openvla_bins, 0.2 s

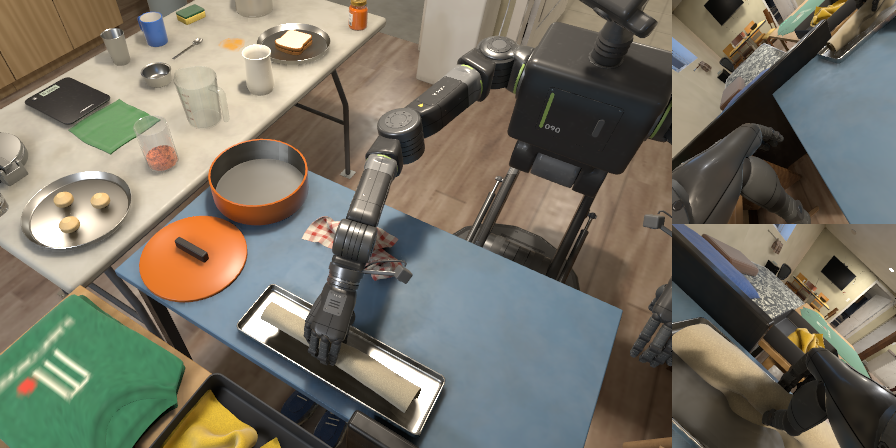R -3 246 937, -7 78 62, -36 56 -75, 32, tips 20 12 126, 18 60 128, 5 59 129, -12 56 121, -28 50 110. L 578 196 913, 0 65 76, 58 -62 53, 96, tips 15 12 123, 21 -106 124, 4 -107 126, -12 -107 122, -28 -104 102. Base. Camera 1691, 0 -65 -76

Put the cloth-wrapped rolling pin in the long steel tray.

131 131 138 128 128 128 47 128 128 128 128 128 128 128 128 128 128 128 128 128 128 128 128 128 128 128 128 128 255 128 128 128 128 128 128 128 128 128 128 128 128 128 128 128 128 128 128
